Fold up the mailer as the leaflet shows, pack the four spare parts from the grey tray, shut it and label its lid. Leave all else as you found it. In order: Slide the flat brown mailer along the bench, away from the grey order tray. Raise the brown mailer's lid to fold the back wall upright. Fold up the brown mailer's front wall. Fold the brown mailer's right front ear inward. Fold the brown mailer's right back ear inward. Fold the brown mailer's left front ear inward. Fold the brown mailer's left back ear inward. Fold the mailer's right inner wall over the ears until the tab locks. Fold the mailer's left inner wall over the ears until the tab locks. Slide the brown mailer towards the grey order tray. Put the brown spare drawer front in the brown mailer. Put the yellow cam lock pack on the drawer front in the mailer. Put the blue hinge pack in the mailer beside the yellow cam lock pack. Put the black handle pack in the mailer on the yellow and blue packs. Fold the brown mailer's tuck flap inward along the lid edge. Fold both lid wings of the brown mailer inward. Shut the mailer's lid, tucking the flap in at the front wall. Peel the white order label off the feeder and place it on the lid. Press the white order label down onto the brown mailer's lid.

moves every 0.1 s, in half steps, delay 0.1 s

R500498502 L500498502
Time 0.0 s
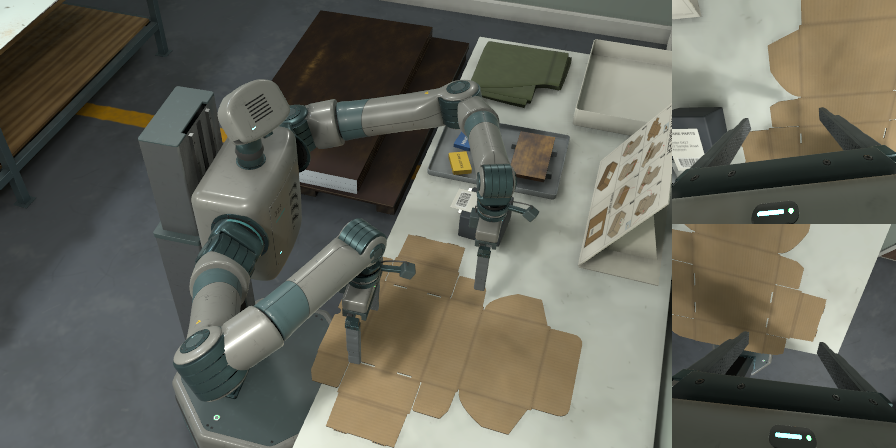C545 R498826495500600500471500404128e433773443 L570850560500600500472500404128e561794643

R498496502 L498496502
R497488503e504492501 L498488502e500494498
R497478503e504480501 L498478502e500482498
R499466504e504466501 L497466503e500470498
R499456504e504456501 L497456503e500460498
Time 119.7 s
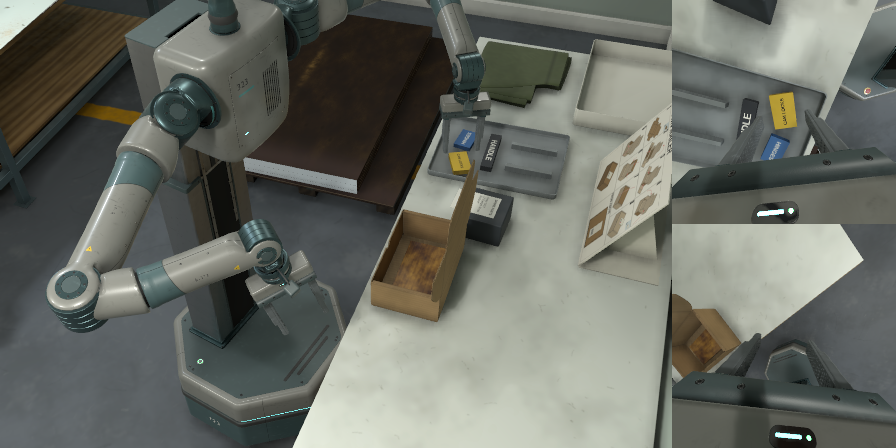C545 R467832510525597508411526463084e370773479 L570862678500600500400500492073e545759750

L498560500e520512476
L498546502e517508477
L498526500e512506484
L498510500500500500500
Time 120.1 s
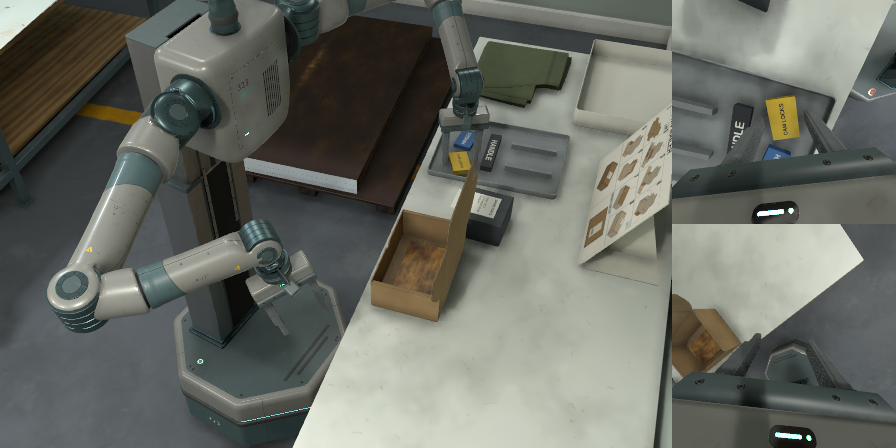C545 R468832510525597508411526462084e370774479 L570872678500600500400500492073e547761747

hold
hold
L500498502500500500474
hold
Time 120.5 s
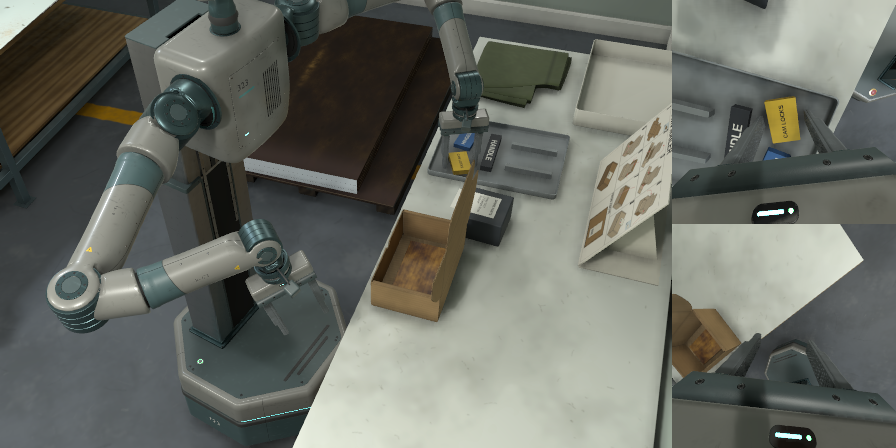C545 R468832510525597508411526462084e370774479 L570873678500600500400500492072e547761747

hold
hold
L496490499
L494442489
L490392473
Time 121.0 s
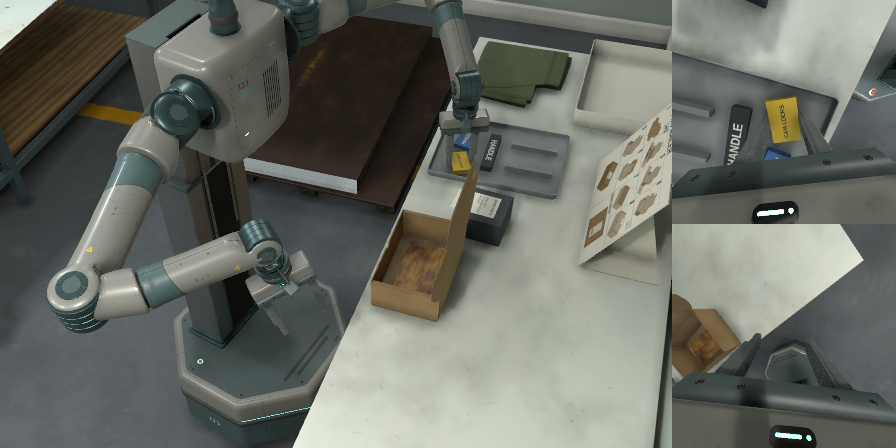C545 R468832510525597508411526463084e370774479 L570873678500600500400500492051e547761748

L478364442500506500500
L463370408500512500500
Re502500498 L452402375502518500500e562466415
L443436350502522500500e581474376
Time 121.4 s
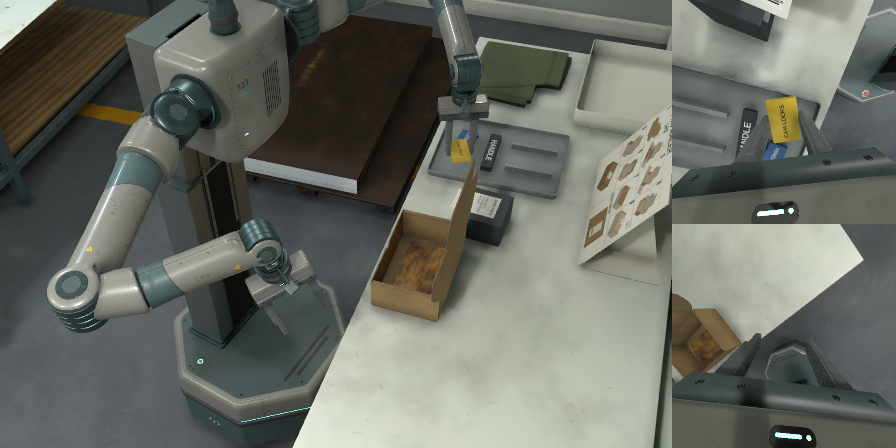C545 R467832510525597508411526462084e370774479 L566852667500600499400500496051e550755744

L439468339502524500500e587480349
L436486334500526500500e581490338
L434496334498526502500e569496327
L432500333498526502500e558502322
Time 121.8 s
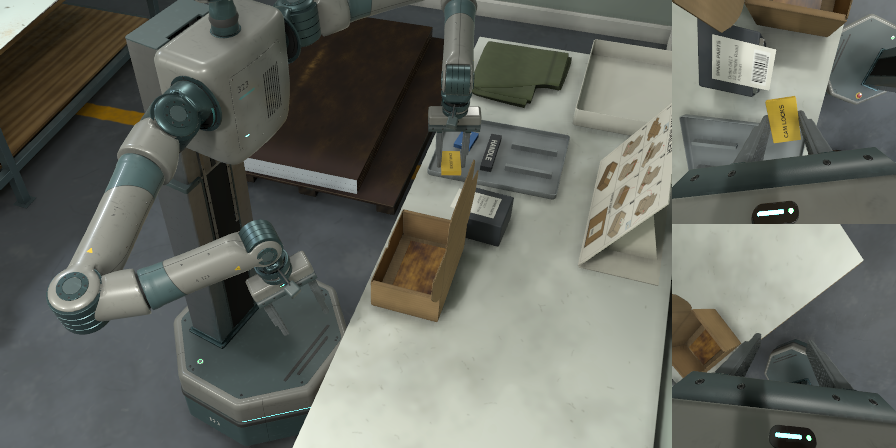C545 R468832509524597508411526463084e370773479 L556846640500600501401500510051e564753717

L434502334498524502500e543506313
L436500334498524500500e529508312
L437500332498524500500e517508313
L437500332498524500500e502512314
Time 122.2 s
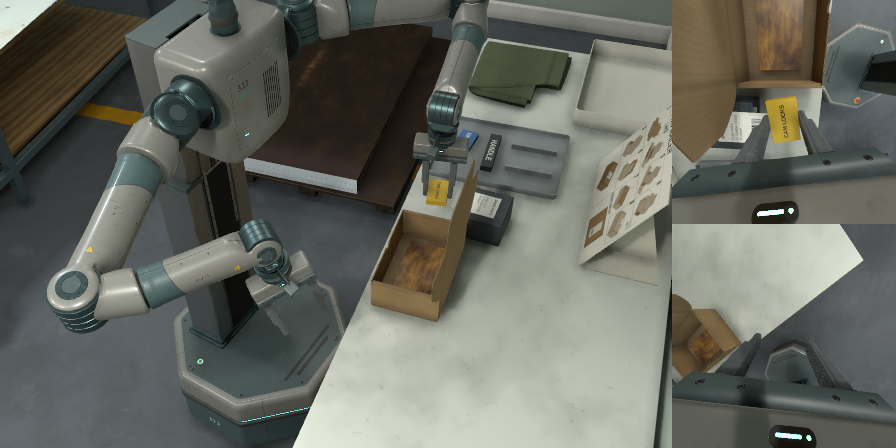C545 R468833509525597508411526462084e370773479 L545847612500600501403500524051e569753685

L434498334498520500500e489510317
L434500336e476510323
L436498334
L440500343
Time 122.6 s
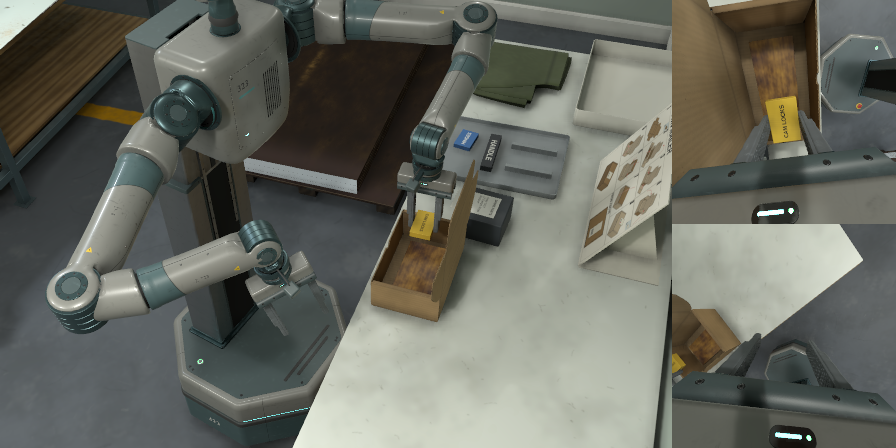C545 R467833509525597508411526463084e370773479 L534847584500600501406500534051e566755655

L457498388
L476498443
L493498484
hold
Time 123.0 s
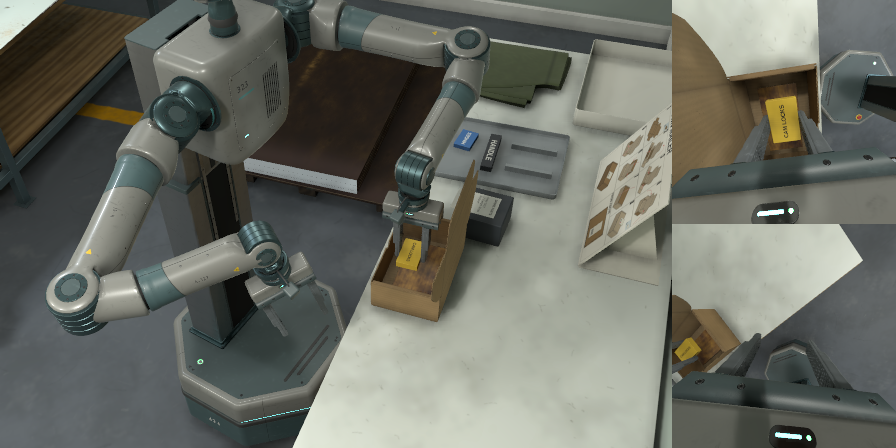C545 R467833509525597508411526463084e370773479 L527847566500600501406500534051e561757641

hold
hold
hold
L500536502
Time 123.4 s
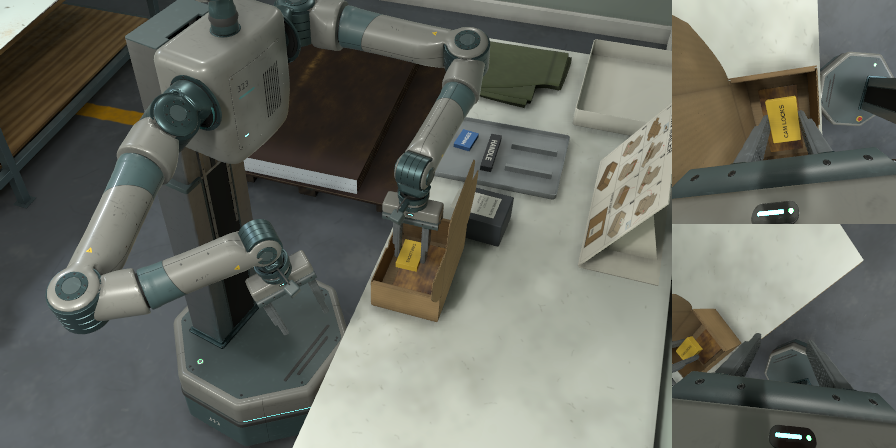C545 R467832509525597508411526462084e370773479 L528847566500600500406500534051e561757641

L499576504e494546490
L499608506
L499610504
L500588502
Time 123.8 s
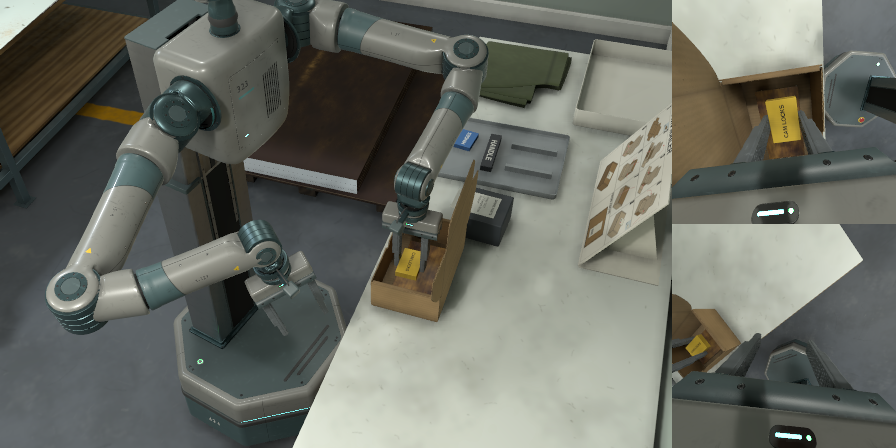C545 R467833509525597508411526463084e370774479 L528860566500600500406500534051e560766639

L500560502
L500532502
hold
hold
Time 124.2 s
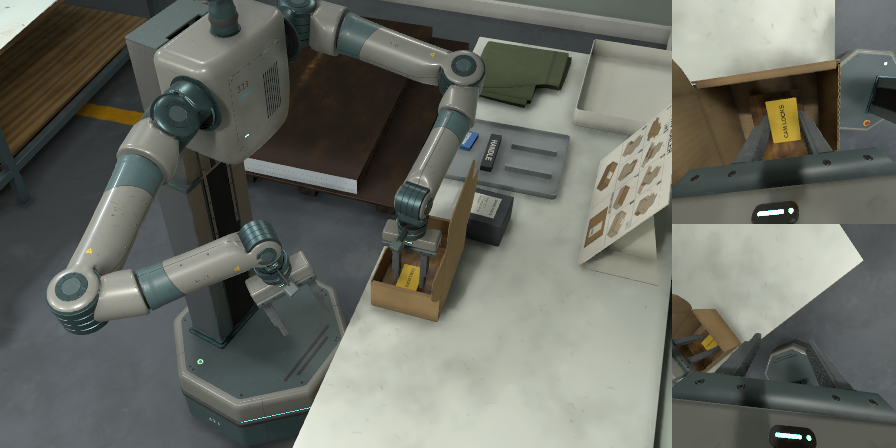C545 R467832509525597508411526463084e370773479 L528870566500600500406500534051e559771639

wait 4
L499496504
hold
hold
hold
L499498504500500500511
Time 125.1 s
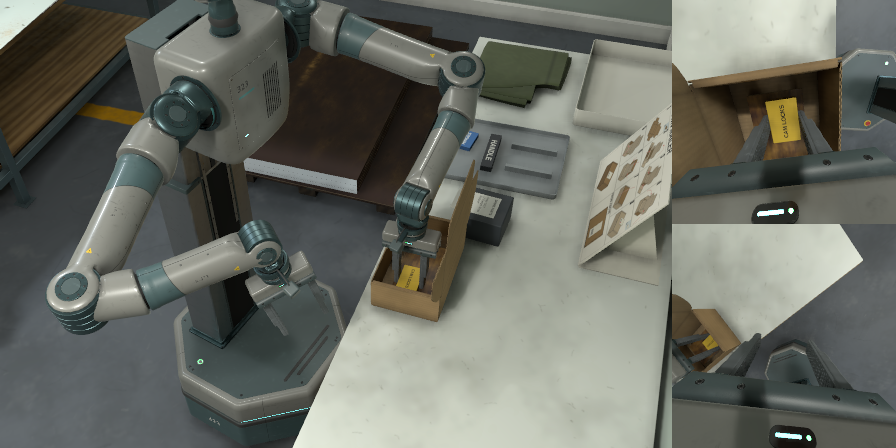C545 R467833509525597508411526463084e370774479 L528870566500600500406500534051e559771639

hold
hold
hold
L500490502
L500444502
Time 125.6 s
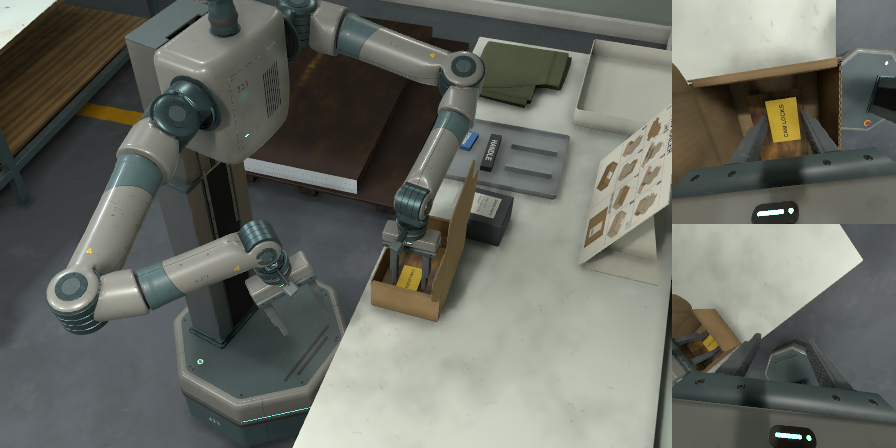C545 R467833509525597508411526463084e370774479 L528870566500600500406500534062e559771639

L503392507e513432513
L510362529e523408536
L519364562e530406566
L533404601500502502500e534434604
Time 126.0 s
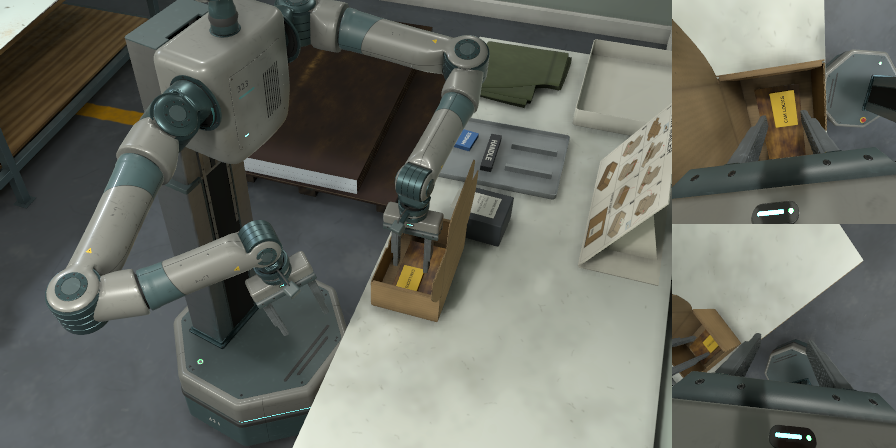C545 R467833509525597508411526463084e370773479 L529851570500600500406501534062e563758645

L544444633e536458633
L552476653502504502500
L554490662502504500500
L552498663502504500500
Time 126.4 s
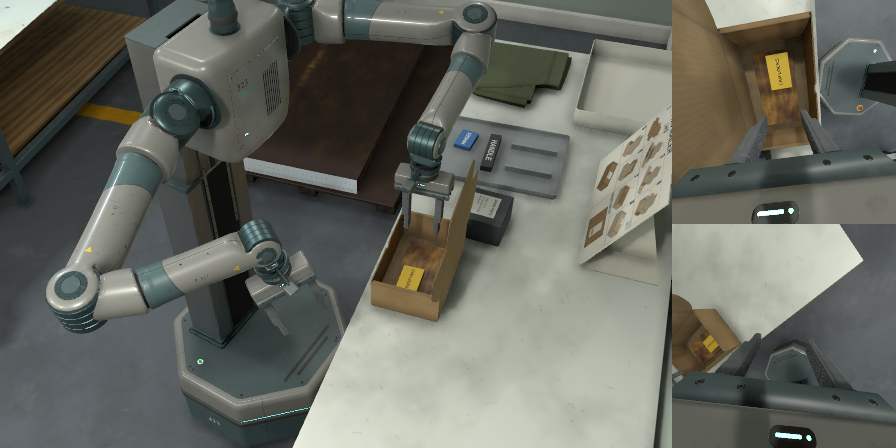C545 R468832509525597508411526462084e370773479 L538844593500600499407500536062e569752669

L552500661500504500500e500492666
L552500661500506500500
L552498661
L554498664502506500500
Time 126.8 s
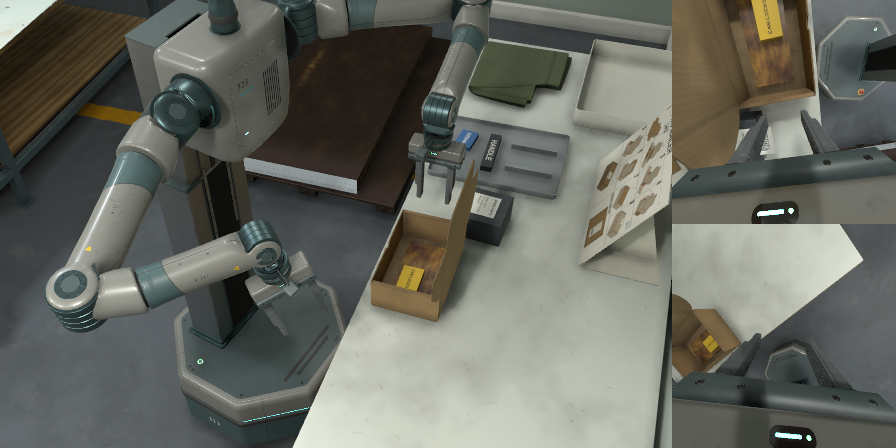C545 R467833509525597508411526463084e370773479 L547844620500600499408500539062e568751699

L554498662
L554500662502506500500
L552500661
L552500661502504498500
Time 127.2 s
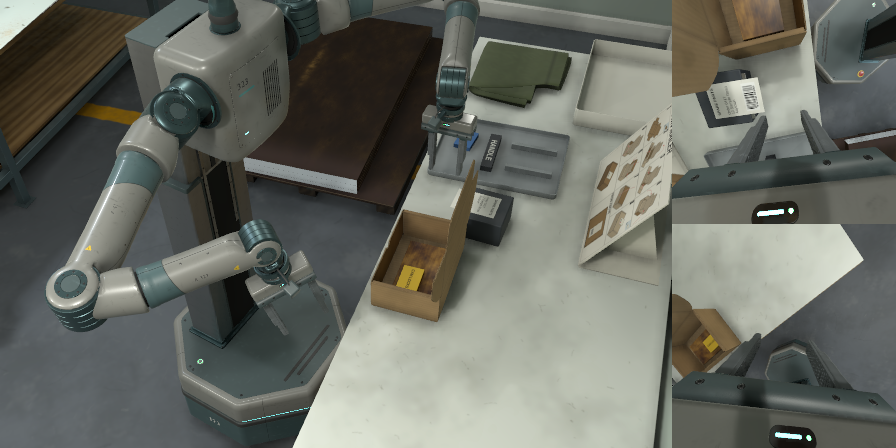C545 R468832509525597508411526463084e370773479 L557844646499600499409500542062e559752729

L552500661500504498500
L553504659500506498500
L553514659
L552530655502506500500
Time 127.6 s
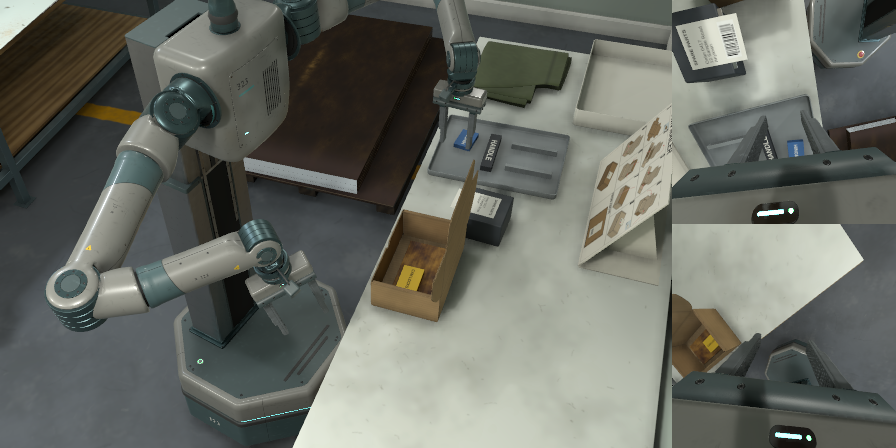C545 R467832510525597508411526463084e370773479 L567845673500600499410500544062e543754752

L550548652
L550562646502506498500
L545568637
L532550597
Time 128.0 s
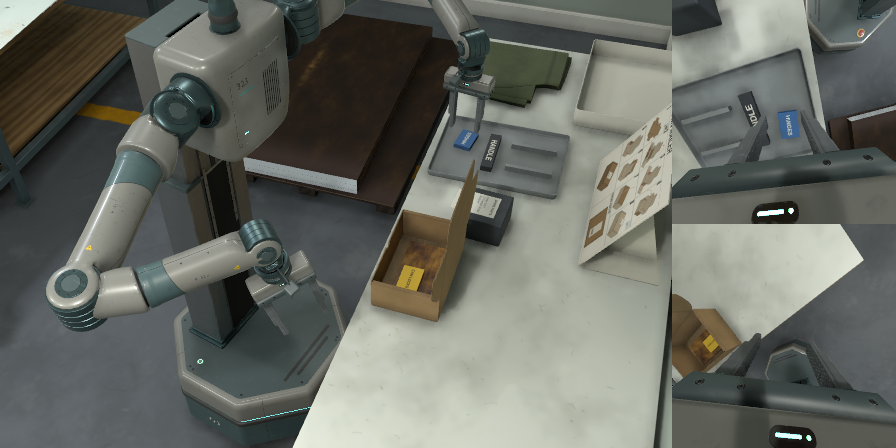C545 R468832510525597508411526463084e370773479 L576854697499600499412500547062e532757764

L515526552
hold
L499500504
hold
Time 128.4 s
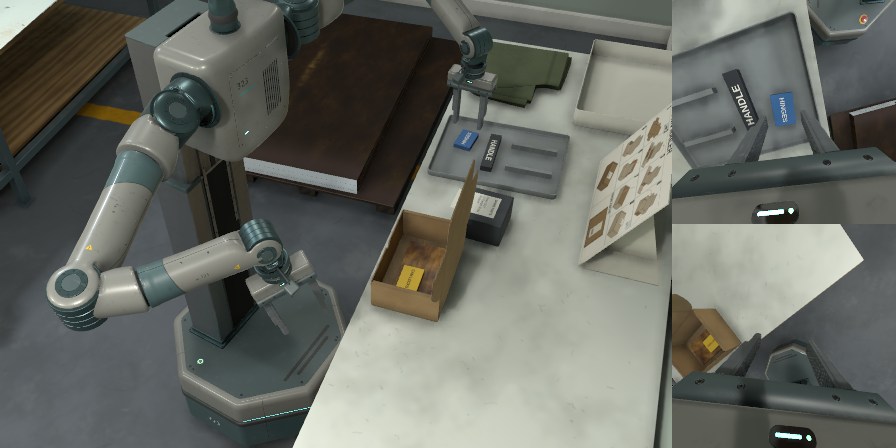C545 R468832510525597508411526462084e370773479 L578858704500600500412500547062e529757766

L498498500500500500500
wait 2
L498546500500500500510
L498588500
L498596500
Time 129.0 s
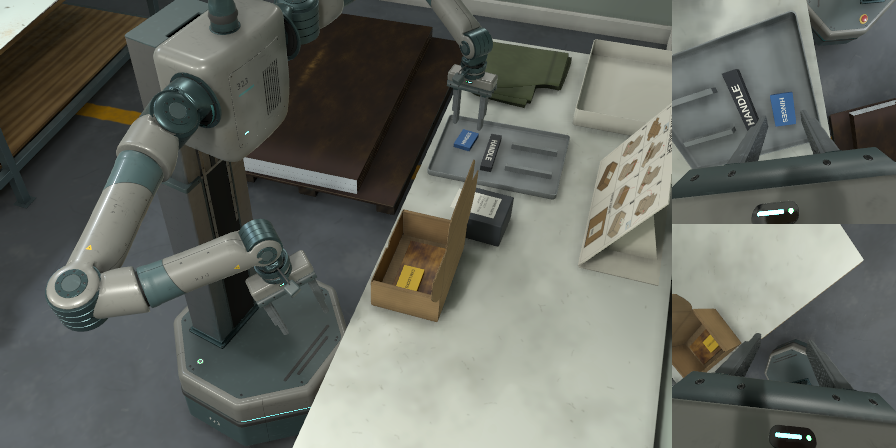C545 R467832510525597508411526462084e370773479 L578862704500600500412500547072e532758764

L498568500
L498534500
hold
hold
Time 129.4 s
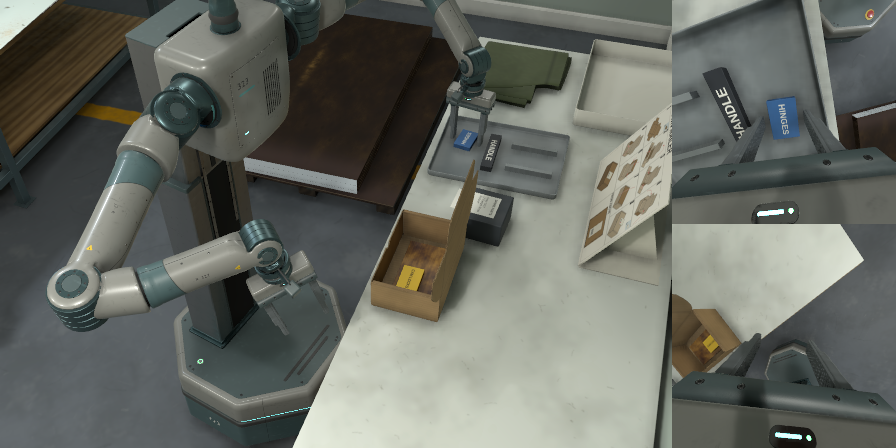C545 R468832510525597508411526462084e370773479 L578873704499600500412500547072e534760761

hold
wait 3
L496498499
hold
L496498499
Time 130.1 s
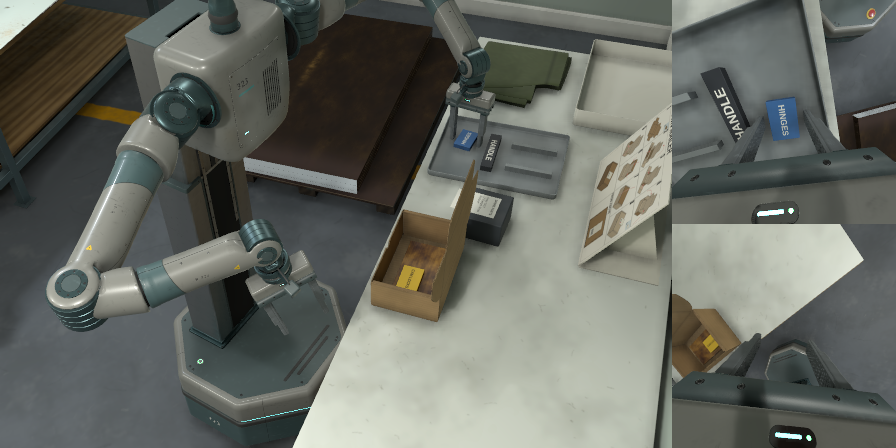C545 R468832510525597508411526462084e370773479 L578873704500600500412500547072e535760761

hold
L498498500
hold
hold
L498498500500500500474
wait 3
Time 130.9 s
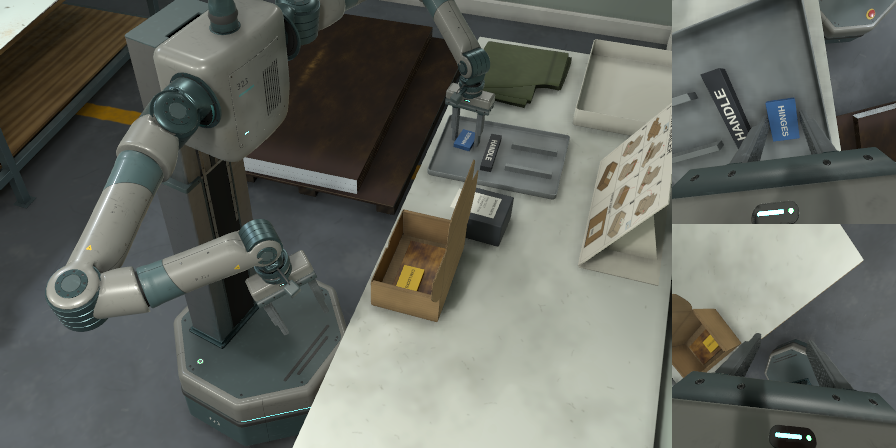C545 R468832510525597508411526462084e370773479 L578873704500600500412500547049e535760761

L497470495
L495420487
L487380464
L475366435500498500500
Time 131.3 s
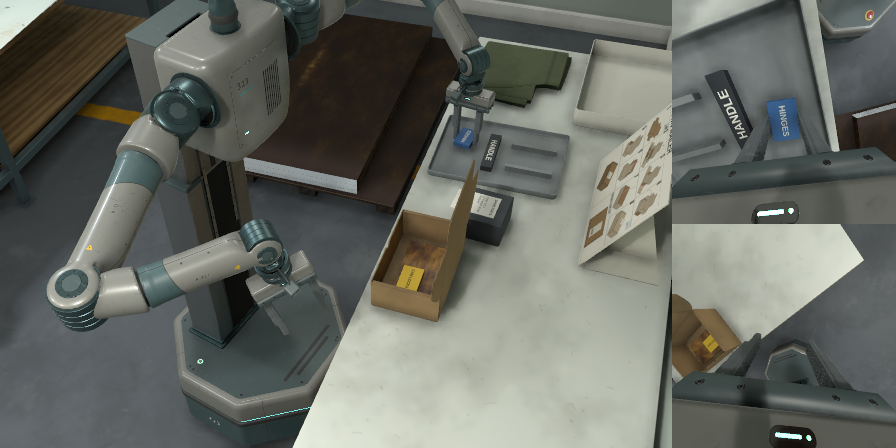C545 R468832510524597508411526462084e370773479 L577866702500600500412500547049e532758763

L462384402500496500500
L454414375500494500500e553488454
L448448357500494500500e578486427
L445474349500494502500e591488405
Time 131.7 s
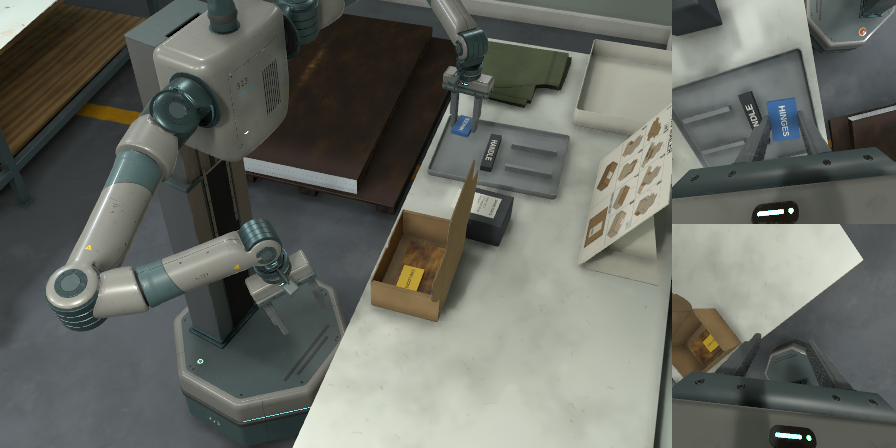C545 R467832510525597508411526463084e370773479 L571848686500600500411500545049e538756758

L444490344500494502500e596494388
L442496344500494502500
L440498343500492500500
L440500343498492500500
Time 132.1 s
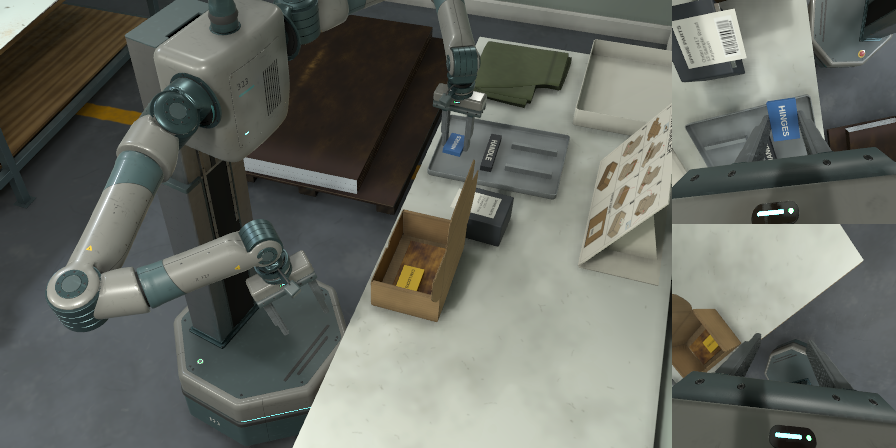C545 R468832510524597508411526462084e370773479 L562847660500600501409500542049e554756738

L443500342498492500500
L443500342498494502500e566508339
L443498342498494502500e556504330
L442498344498494500500
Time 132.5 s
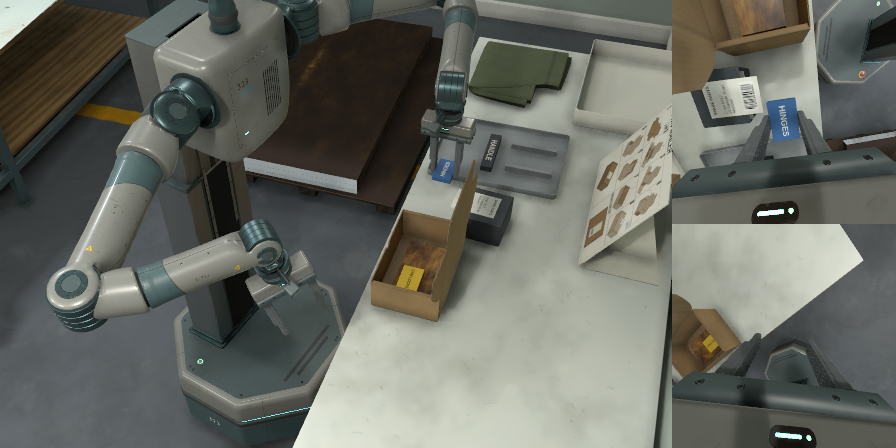C545 R468832509524597508411526462084e370773479 L552847633500600500407500538049e566757711

L442498344498494500500
L442500344
L442500344
L442500344e495512329
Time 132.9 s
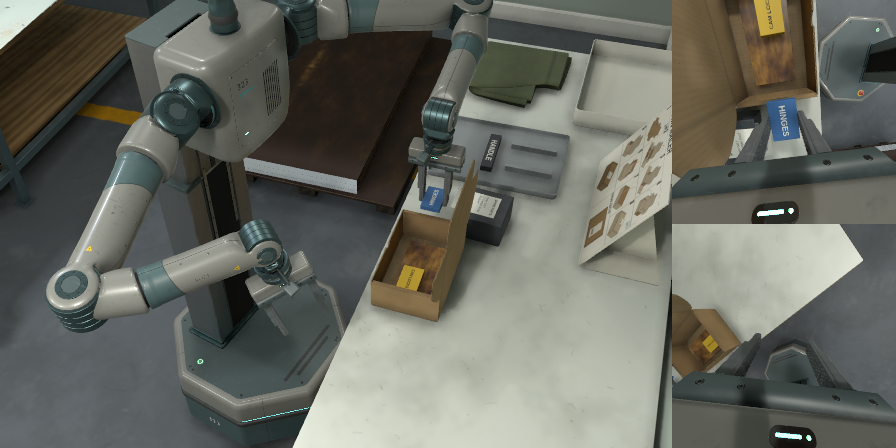C545 R467833509525597508411526463084e370773479 L543847607500600500406500535049e569760681

L452498373e488504358
L470498422e489502412
L487498468
hold
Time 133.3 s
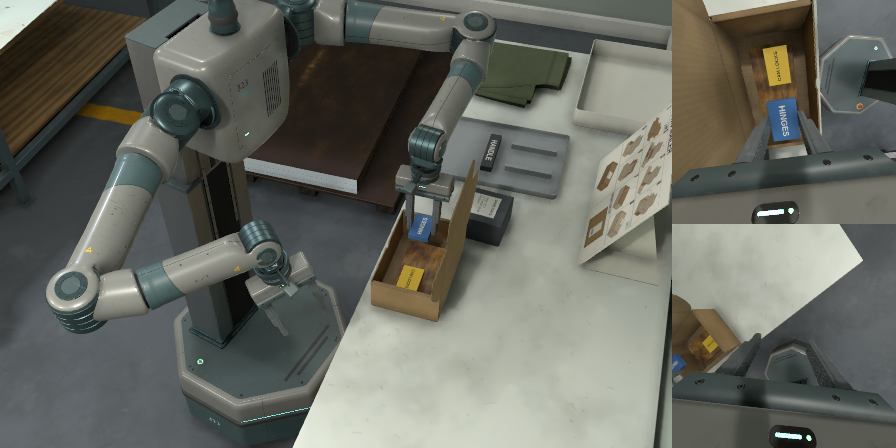C545 R467833509525597508411526463084e370772479 L535847587500600501406500535049e568760663

L499498504
hold
hold
hold
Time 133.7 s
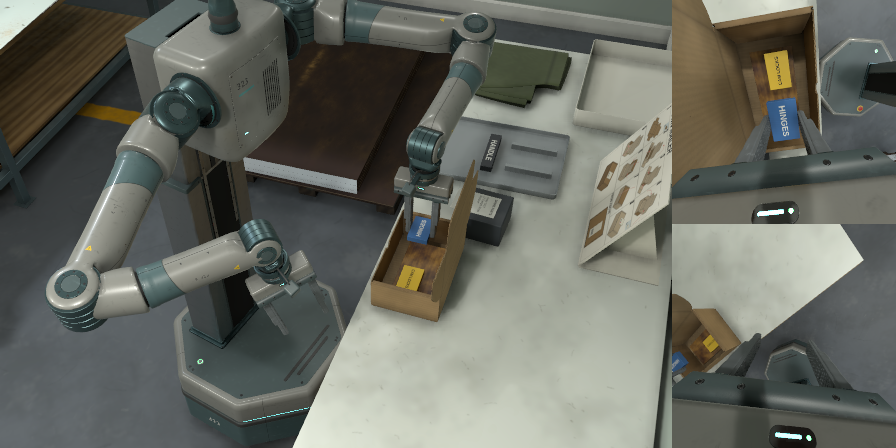C545 R467832509525597508411526462084e370772479 L535847587500600500406500535049e568760663

Re504512499 L500536502
L501576504
L499608504
L502610502
